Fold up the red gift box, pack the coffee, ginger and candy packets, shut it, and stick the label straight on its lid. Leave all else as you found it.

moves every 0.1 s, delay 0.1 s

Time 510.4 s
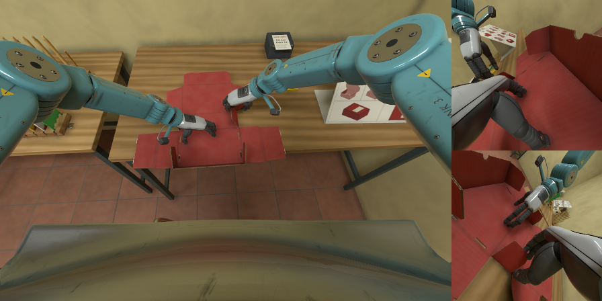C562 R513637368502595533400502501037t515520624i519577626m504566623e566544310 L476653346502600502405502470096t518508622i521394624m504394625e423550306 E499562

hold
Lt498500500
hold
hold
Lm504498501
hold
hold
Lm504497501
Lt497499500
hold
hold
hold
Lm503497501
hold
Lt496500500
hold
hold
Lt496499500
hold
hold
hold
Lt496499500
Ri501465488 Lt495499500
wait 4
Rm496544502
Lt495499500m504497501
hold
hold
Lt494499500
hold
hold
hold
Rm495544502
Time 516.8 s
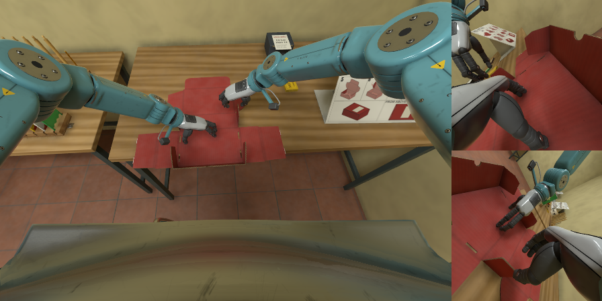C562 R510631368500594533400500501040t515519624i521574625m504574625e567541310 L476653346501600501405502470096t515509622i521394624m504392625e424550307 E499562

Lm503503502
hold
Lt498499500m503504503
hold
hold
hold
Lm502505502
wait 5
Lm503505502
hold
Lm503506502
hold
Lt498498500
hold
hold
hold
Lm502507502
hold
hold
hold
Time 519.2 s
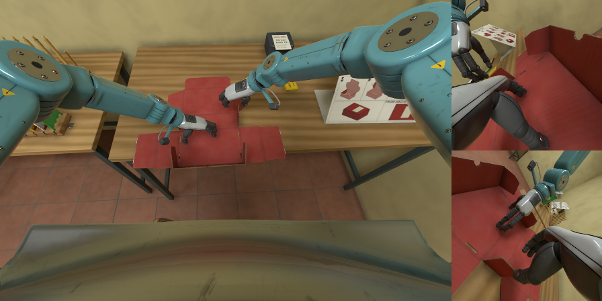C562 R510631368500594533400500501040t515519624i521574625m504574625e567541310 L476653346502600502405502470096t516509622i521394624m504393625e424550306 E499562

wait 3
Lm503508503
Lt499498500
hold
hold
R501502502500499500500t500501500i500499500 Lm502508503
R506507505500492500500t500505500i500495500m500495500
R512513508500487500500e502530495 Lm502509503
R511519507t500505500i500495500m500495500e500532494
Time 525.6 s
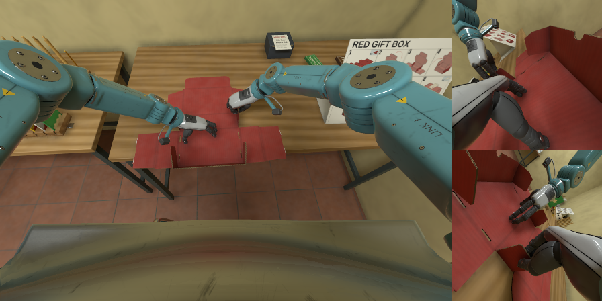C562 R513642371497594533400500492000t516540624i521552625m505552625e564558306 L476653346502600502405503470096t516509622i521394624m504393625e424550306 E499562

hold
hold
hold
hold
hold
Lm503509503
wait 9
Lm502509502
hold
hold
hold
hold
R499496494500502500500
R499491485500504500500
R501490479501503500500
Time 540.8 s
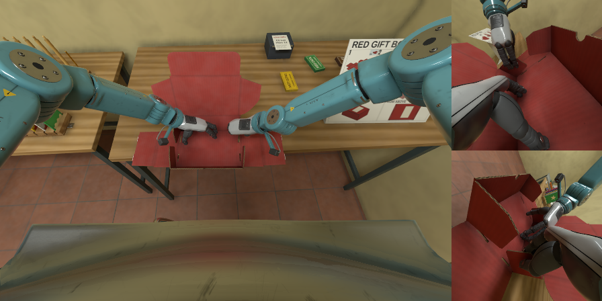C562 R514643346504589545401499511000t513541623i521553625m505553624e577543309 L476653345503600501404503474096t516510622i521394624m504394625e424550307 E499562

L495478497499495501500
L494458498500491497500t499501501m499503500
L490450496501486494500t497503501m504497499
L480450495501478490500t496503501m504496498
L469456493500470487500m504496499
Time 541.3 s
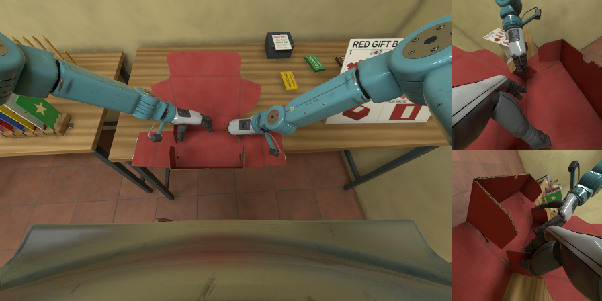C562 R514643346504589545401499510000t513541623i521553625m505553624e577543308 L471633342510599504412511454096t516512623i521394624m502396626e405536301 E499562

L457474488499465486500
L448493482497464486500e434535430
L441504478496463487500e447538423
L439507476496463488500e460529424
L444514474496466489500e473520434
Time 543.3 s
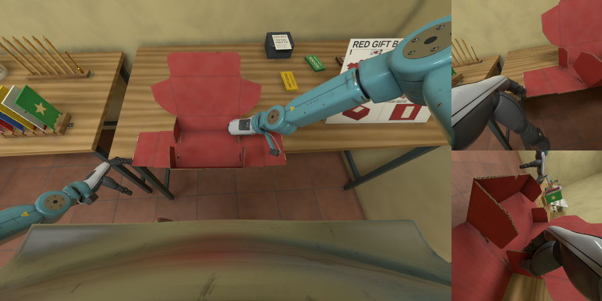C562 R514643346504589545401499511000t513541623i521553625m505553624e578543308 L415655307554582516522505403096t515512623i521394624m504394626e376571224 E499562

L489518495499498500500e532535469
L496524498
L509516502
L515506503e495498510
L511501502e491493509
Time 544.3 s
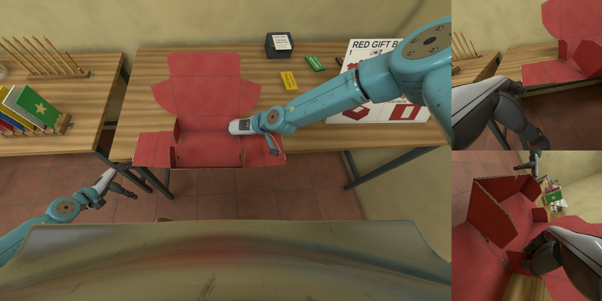C562 R514643346504589545401499511000t513541623i521553625m505553624e578543308 L417662305554582517524504403096t515512623i521394624m504394626e384581219 E499562

hold
L500500501
hold
L500500501
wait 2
L504488504e476475522
L504477504e463456536
L500473501e465451535
L503468502e477459523
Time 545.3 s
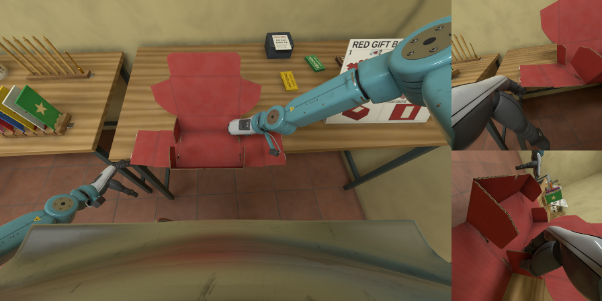C562 R514643346504589545401499511000t513541623i521553625m505553624e578543308 L418656306554583517524504403096t515512623i521394624m504394626e373567229 E499562

L510463503
L515462504502501501500i501500500
L519463504503502502500
L524467505504503502500
L527470505505504503500t500501500
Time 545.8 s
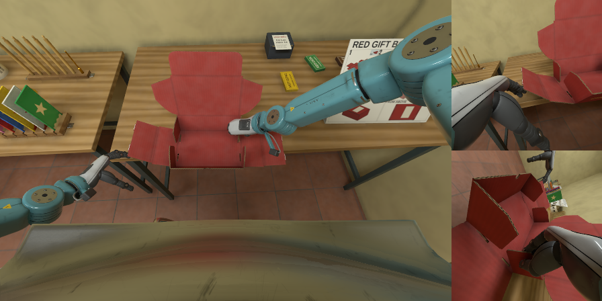C562 R514643346504589545401499511000t513541623i521553625m505553624e578543308 L425636307552583519522508403096t515512623i521395624m504394626e367552236 E499562

L531474506505505505500
L534478506505505506500
L537484506506506506500i501500500
L538489505507506507500
R502511499 L539494506508506508500
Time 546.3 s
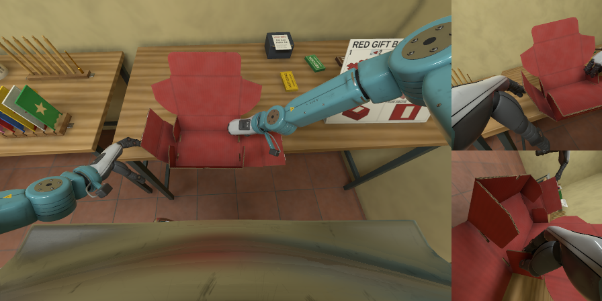C562 R514643346504589545401499511000t513541623i521553625m505553624e578543308 L441626309546586523513519403096t515513623i521395624m504394626e369558238 E499562

R503514495e503513497 L540499506509506510500i501499499
R503515495e506515496 L535506508512507513500
R503513497 L529513509515507516500i501500499
L524518508515505516500i500502501e525537504
R502508501 L524520506513504513500i500506502
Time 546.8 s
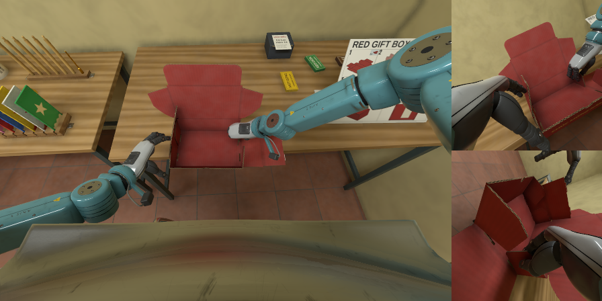C562 R514646343504589545401499511000t513541623i521553625m505552624e579546307 L458628313529588538496541409096t515512623i521395623m504394626e381579241 E499562

L517515505509503508500i500508503
L508508503503502504500
hold
hold
hold
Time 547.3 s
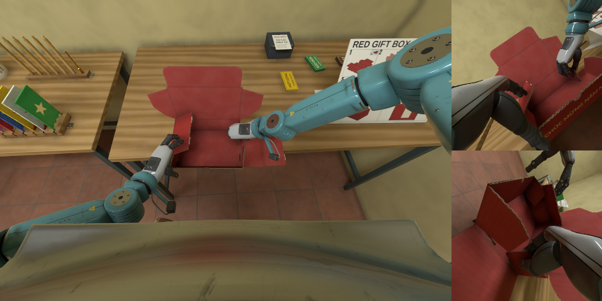C562 R514646343504589545401499511000t513541623i521553625m505552624e579546307 L463633315522586546489549414096t515512623i520401626m504394626e386584241 E499562

L502502503500501501500t500498501i501504502m500502500
L502503504500501502500t500493501i501507500m500507499
L503503505500501502500t500488501i501510499m500512499
L503504505500501503500t500487501i501508499m500511500
L503504505500501503500t500489501i501510500m500513501
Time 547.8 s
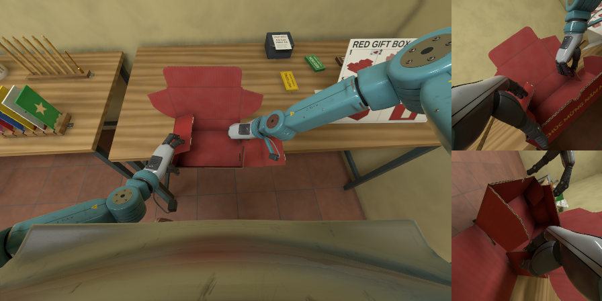C562 R514646343504589545401499511000t513541623i521553625m505552624e579546307 L464634316519586547486550414079t515500626i520407625m504405625e387585242 E499562

L503504504500500502500t500498500i501513500m500513500
L503503504500500502500t500510498i501513500m500512500
L503503503500500502500i500512500m500512500
L503504502499501502500i500513500m500512500
L504506501499501502500i501512500m500505500
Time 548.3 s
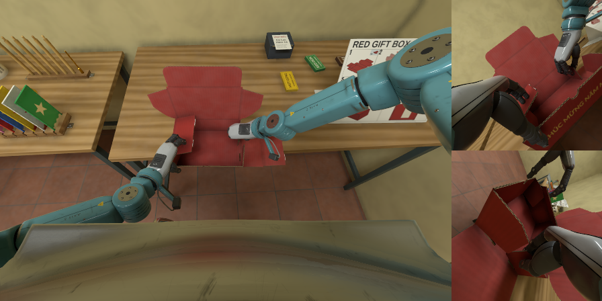C562 R514646343504589545401499511000t513541623i521553625m505552624e579546307 L465633318517586549484551415075t515508624i520417625m504420626e389587243 E499562

L504507501498501503500i501512500m500506500
Rt505528487 L504508500m500506500
L504508501497501502500
L504510501496501502500i501505499
L505511501496501503500i501505499
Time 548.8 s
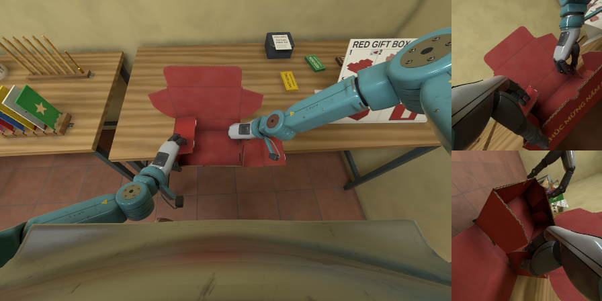C562 R514646344504589545401499511000t513541623i521553625m505552624e579546308 L465633320514586549483551415071t515509624i520420626m503424626e390588244 E499562

Li501505500m501504500
L504511500496501502500
L504511500
hold
hold
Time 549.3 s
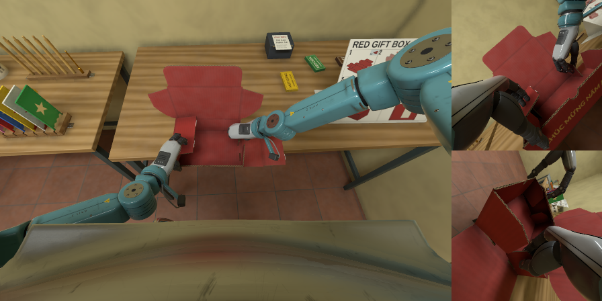C562 R514646344504589545401499511000t513541623i521553625m505552624e579547308 L466633320511586549483550415071t515509624i520421625m503425625e391589245 E499562

Li501505500m501501500
hold
hold
Li502501500m501500500
Lt501486503i502508499m501504499
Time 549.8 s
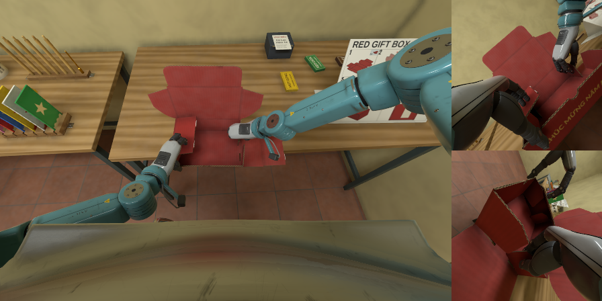C562 R514646344504589545401499511000t513541623i521553625m505552624e579547308 L466634320512586549483550415071t515509624i519421625m503424625e391589245 E499562

Lt501472503i501516497m501509498
Lt501463502i501523496m501512497
hold
Lt502475498i500515497m500510498
Lt501489496m500507499
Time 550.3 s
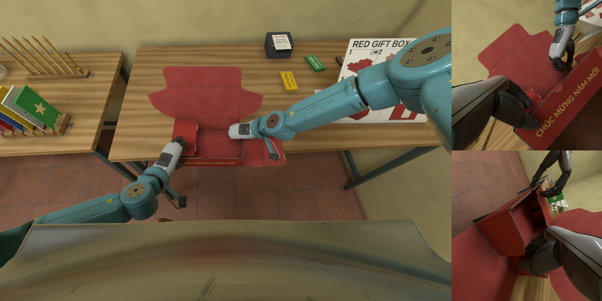C562 R514646343504589544401499511000t513541623i521553625m505552624e579546307 L466636319512588546482548414022t516475627i520442622m504434623e391589245 E499562

Lt502480491i500520497m501524498
Lt501488494i500515499m501522499
Lt500496497i500509500m500517499
Lt499501499i499503499m499505500
L499503501t500498499i499503499m499501500
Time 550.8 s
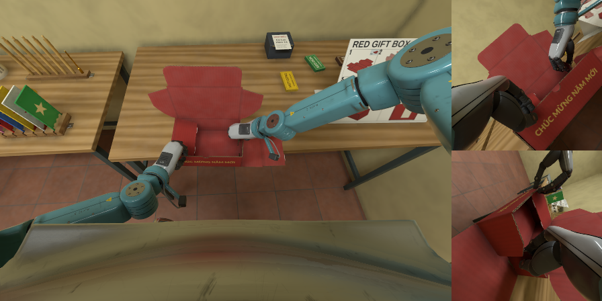C562 R514646343504589545401499511000t513541623i521553625m505552624e579546307 L466636319512588546481548414003t516470623i521452623m505451624e391589245 E499562

Rt505528486m500490496 Lt500494499i499507499m500504500
hold
Lt500493499i500508498
hold
L500503502496500501500t500497499i499503498m500501499
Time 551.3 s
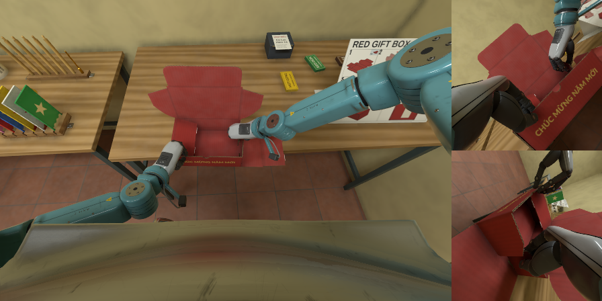C562 R514646343504589545401499511000t513541623i521553625m505552625e579546307 L466636319512588546481547414002t517470623i522454624m504452626e391589245 E499562

L502504503490501503500t500500499i499499500m500499500
L502503503484502505500t500501500i499498501m500498500
L500502502480505506500t500501500i500494502m500497501
L497499502476507508500t500501500i500494501m500497500
L495497503473509509500t500502500i500494500m500496500e496477540
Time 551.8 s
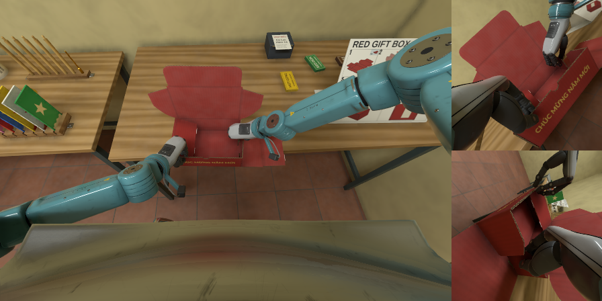C562 R514646343504589545401499511000t513541623i521553625m505552625e579546307 L466636319503599514471515406008t517473623i520453625m504448626e390585257 E499562

L493495504475514509500t499509501i500484501m500487500
L492495505479519509500t499515501i501478501m500476499
L492496506483523508500t499514501m500474500
L492497508486526507500t499505500i500489500m500480499
L492498508491528506500t500498500m500488499
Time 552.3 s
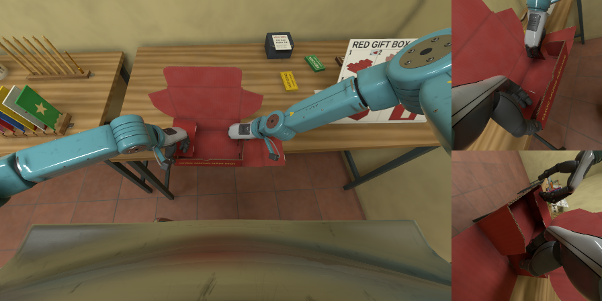C562 R514646343504589545401499511000t513541623i521553625m505552625e579547307 L462634320487598485438480424045t515487624i521430626m505423623e390573273 E499562

L492498509498530503500t500494500
L492499509503531501500t500494500i500499500m499497501
L492500510506530499500t500494500m499500501
L493503510508528496500m500507502
L494505510509524492500m500509501
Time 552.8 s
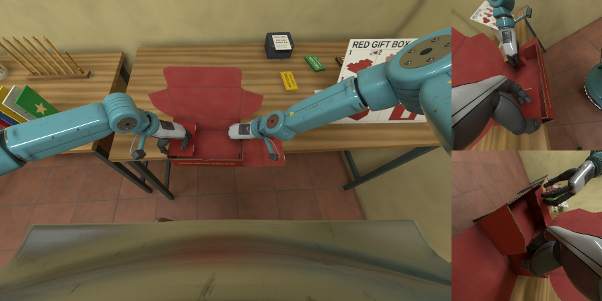C562 R514646343504589545401499511000t513541623i521553625m505552625e579547307 L458633324483599499409484461039t516479624i521429625m504421624e387567276 E499562

L494507510509520489500i501499500m500508501
L495509508510517488500
L496511506510512487500
L498512502509506485500i499500500
L498510501506502488500t500494499i499504499
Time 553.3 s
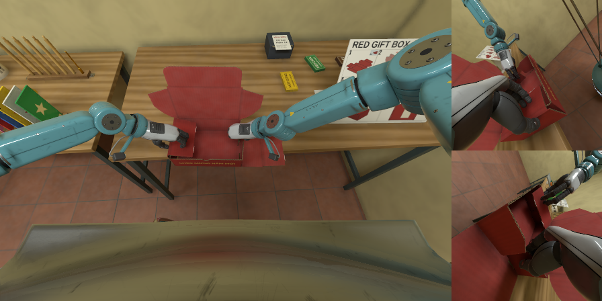C562 R514646343504589545401499511000t513541623i521553625m505552625e579547307 L458637328510598519402513485036t515479624i521429625m504429625e384568270 E499562

L499507501t500492499i499505499m500501499
L500504501501500499500
Lt500495500m500501500
L501502501
L501504501500500502500
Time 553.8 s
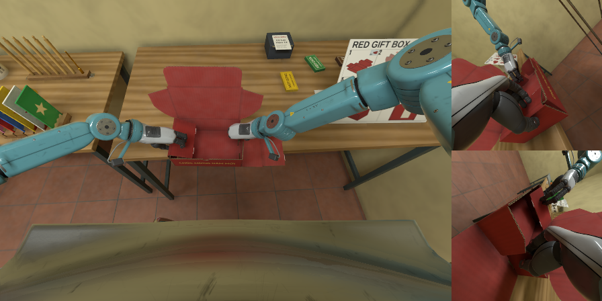C562 R514646343504589545401499511000t513541623i521553625m505552625e579547307 L457637328513597521402516486033t515477624i521429625m504429625e383569268 E499562

L502510502501499507500t500494499i500505500m500501500
L503516502503498511500
L503518502503498511500
L501518502503498509500t501496499
L500517501503498506500t501494499i500503500m500502500e505505503
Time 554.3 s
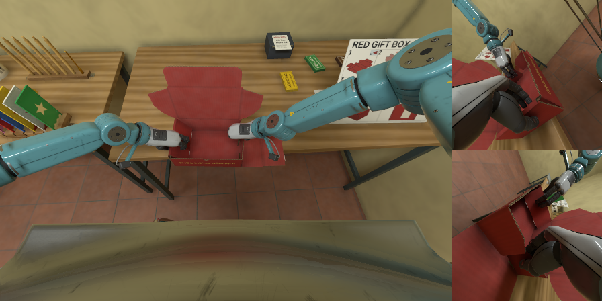C562 R514646343504589545401499511000t513541623i521553625m505552625e579547307 L457644329497596526401502483028t515474624i521433625m504430625e385571270 E499562

L499517500502499503500t501493499i500504499m500503500
L498516500502500502500t501493499i500505499
L497515500502500501500t501492499i500506499m500503500
L497510499502501497500t501492498i500506499m500504499
L496505499502503492500t501492498i500507499m500504499
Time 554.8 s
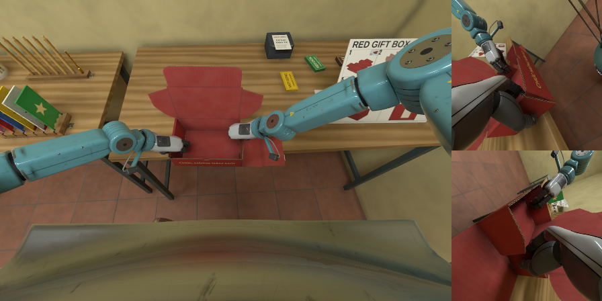C562 R514646343504589545401499511000t513541623i521553625m505552625e579547307 L456649329497595530401502484019t515469623i521437625m504434625e386572270 E499562

L495502499502504489500t502491498i500507498m500505499
L495501499502504487500i499508498
L496499500502504486500t502492498i499509497m501506498
L496498500502504486500t501492498i499510497m501507498
L496498500502503489500t501491498i500511497
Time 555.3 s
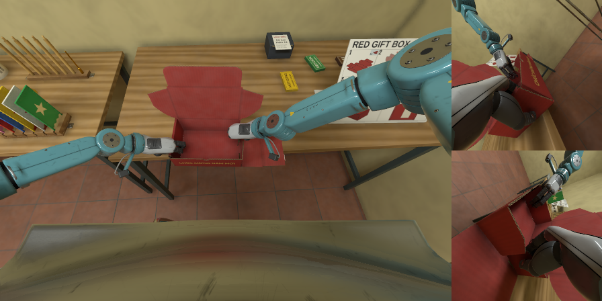C562 R514646343504589545401499511000t513541623i521553625m505552625e579547307 L455648329523592533404527492011t515464622i521439624m505436625e385575264 E499562

L497498500502502492500t501491497i500512496m500508497
L499498501501502494500t501490497i500511497m500507498
L499498501501502496500t501489496i499511496m500508497
L500498500501501497500t501488496
L500499500500501497500t502486495i499511496m500508497
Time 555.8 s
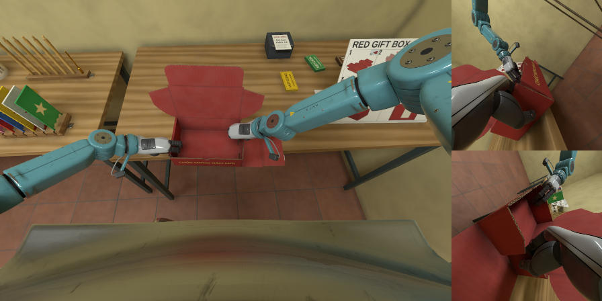C562 R514646343504589544401499511000t513541623i521553625m505552625e579547307 L455648329531589534406534495006t515462622i521443624m505440624e386579260 E499562

L499498500500501496500t502484495i500512496
L499498500501501496500t502483494i500512495
Lt503482493i499513495m500508496
Rt504528486i498481491m500489495 L500498500500501498500t503480492
hold
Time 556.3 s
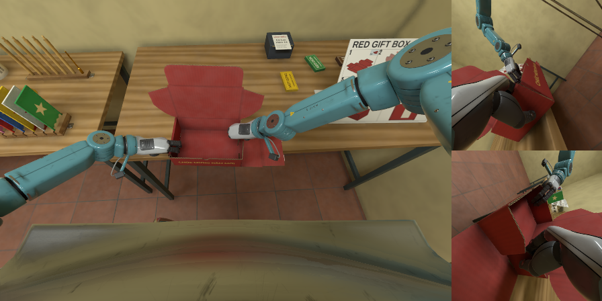C562 R514646343504589544401499511000t513541623i521553625m505552625e579547307 L454647329533588534407537495006t515463623i520444624m504440625e387580259 E499562

Lt503479491i500514494m500509496
Lt503478490
L501500499499500502500t503477490i499515493m501509495
L502503499498498509500
L503505499497496514500
L503506500497495516500t504481492i501514494e495475525
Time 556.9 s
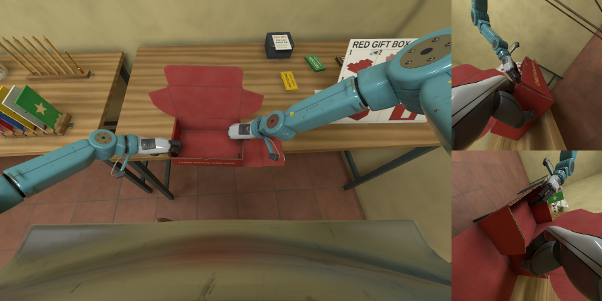C562 R514646343504589544401499511000t512541623i520553625m505553625e579547307 L455649329521592533404525491004t514462622i519444624m505441624e385576263 E499562

L503507501497495515500t503486495i502510496m500506497e498476528
L503509500497495515500t504484494i501510496e503486522
L502510500497496512500t504479491i499512494m500507497e506497512
L501510500498498507500t504476489i499514494m500508497e505502505
hold
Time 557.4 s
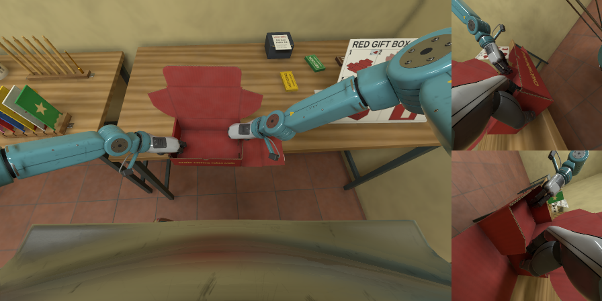C562 R514646344504589545401499511000t512541623i520553625m505553625e579547308 L455650330498595531401503484004t514463623i521446623m505442622e385568273 E499562

Lt504475488i499514494m500506498
hold
L499509499
L499507499499502496500
L498505499500503490500
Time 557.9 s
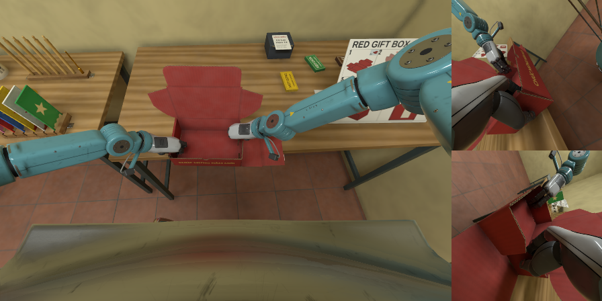C562 R514646343504589545401499511000t512541623i520553625m505553625e579547307 L455649329503595531401507485004t514463622i522446623m504442623e385568273 E499562

L497503499501504487500e498511485
L497500499502505486500
L498498500502505485500
L498496500503505484500t504476490m500509497
L498495501503504488500t503480492i498514494m500508497
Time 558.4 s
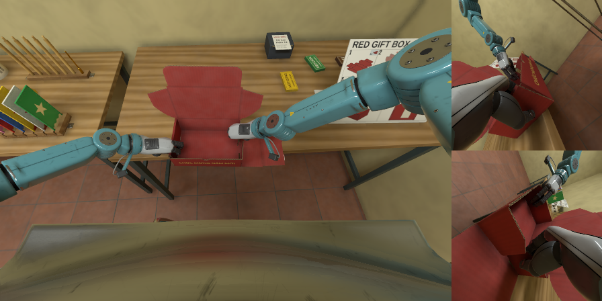C562 R514646343504589544401499511000t512541623i520553625m505553625e579547307 L455648329529590534406533494004t515461622i523444624m504440625e385576262 E499562

L499497501502502494500t504477490i497516492m500510495
hold
hold
L500499501500500500500t504484494i501512495m501507497
L502502501498498506500t504486495i502511496
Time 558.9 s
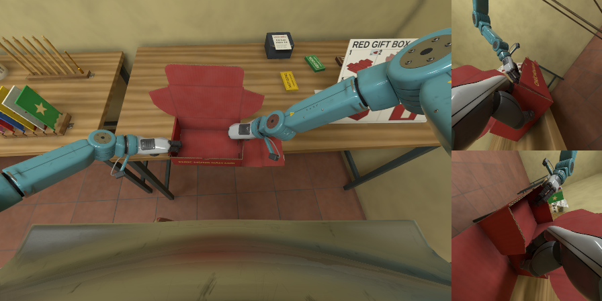C562 R514646343504589544401499511000t512541623i520553625m505552625e579547307 L454648329530589534406534495005t513462622i518444624m504441624e386578261 E499562

L503505500497496512500
Rm500488493 L503506500497495514500
L503506501498495514500t503483494i500513495m500508496
L502507500498496513500t503480493i500513495m500508497
L502509500497496513500t504477491i500515494m500509497
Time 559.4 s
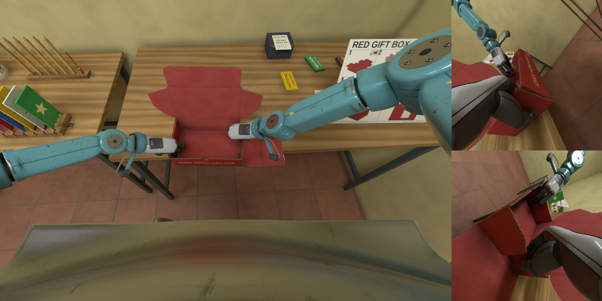C562 R514646343504590544401499511000t511541623i520553625m502553624e579547307 L455650329506595532402511486004t513463623i520446624m504442624e385567273 E499562

L502512500496496513500t505474488i500516492m501509496
L501513501497496512500t505473488
Lt505472487i499515493m500507497
hold
hold
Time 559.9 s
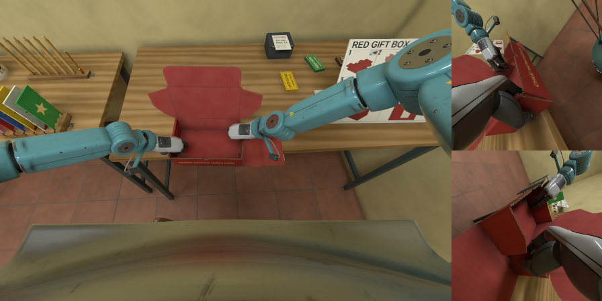C562 R514646344504589544401499510000t511541623i520553625m501553624e579547308 L455650329491595530402497481004t512464623i518447623m504444623e387568275 E499562

hold
L497509501499502496500
L496506500500504491500
L496505501501504488500e495497496
L496503501502503488500e496509487
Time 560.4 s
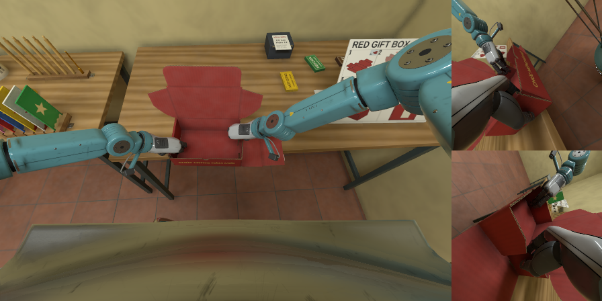C562 R514646343504590544401499510000t511541623i520553625m501552624e579547307 L455650329505595531401510486004t511463623i517446624m503443624e385565275 E499562

L497501502502503488500e497519478
L497499502502504487500
L497496501503505484500
L497494501504505484500t507474489i503517492m501510496
L498496501503503489500
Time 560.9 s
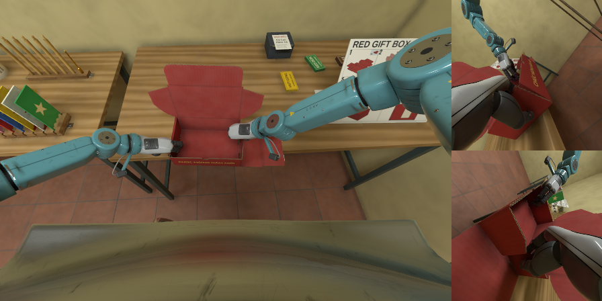C562 R514646343504590544401499511000t511541623i520553625m501552624e579546307 L455648329530589534406533495004t512462622i518445624m503441625e385576262 E499562

hold
hold
Lm501511494
hold
L501501500499499503500
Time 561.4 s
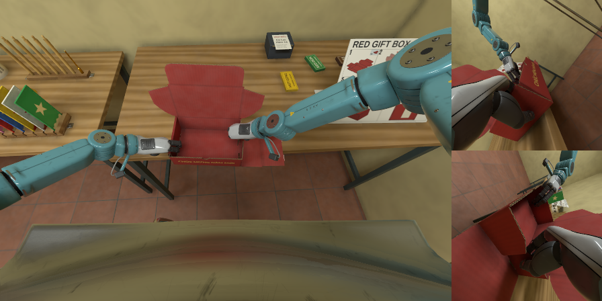C562 R514646343504590544401499511000t511541623i520553625m501552624e579546307 L454648329530589534406534495004t512462623i519445624m504442625e386577262 E499562

Rt504528486i499481490m504487494 L502504500497497510500
L503505500497496514500t506479492i500516493m501510494
L503506500498495514500t505485495i501513495m501509495
L502506500498496513500t505482493i501513494e502479525
L502508500497496513500t505478491i501514493e505489518
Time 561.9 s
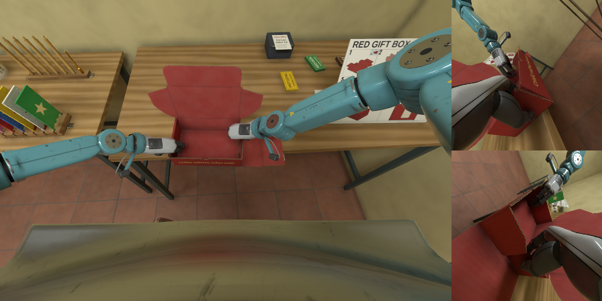C562 R514646343504590544401499511000t511540623i522552625m501552624e579547307 L455649329505594532401510486004t513463623i521446624m505443624e384567272 E499562

L502510499496496513500t505475489i499516492m500509495e508501510
L502512500496496513500t506474488i499517492m500510495e509509505
L500512500497497509500i501516493m500509496e507509502
Lt507472487i501515493m500507497
L498511499i495513494m499507498
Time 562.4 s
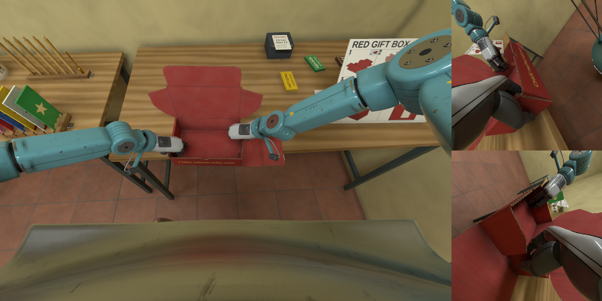C562 R514646343504589544401499511000t511540623i522552625m501552624e579547307 L455650330491595530402496481003t513464623i526448623m505444623e387568275 E499562

hold
hold
L498508500500502495500
Ri498483491m504486492 L497505500501503490500
L496503501501504488500e496495499
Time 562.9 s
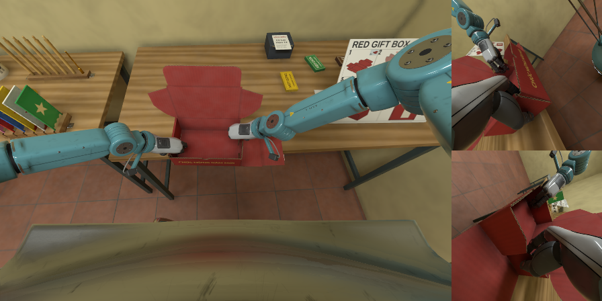C562 R514646343504589544401499511000t511540623i521552625m502552624e579547307 L455650329498595531401503484003t510463622i518446624m503443624e386566275 E499562

L497502502501504489500t509473488i502516492m501508496e496504491
L497500502502503488500
Rm503487493 L497497501502504487500
L497495501503505485500
L498494501504505484500
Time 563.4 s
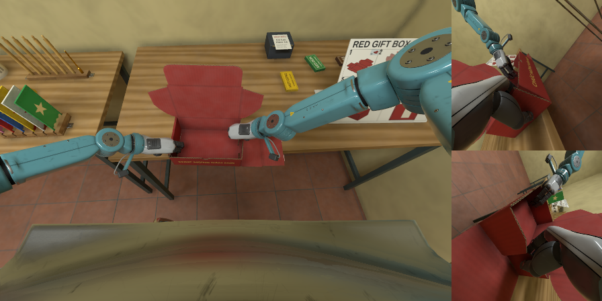C562 R514646343504590544401500511000t511540623i520552625m501552624e579546307 L455649329521592532404525492003t510461622i517445624m504442625e384573265 E499562

L498495501503503488500t509476490m501510495
hold
hold
Rm504486492
hold
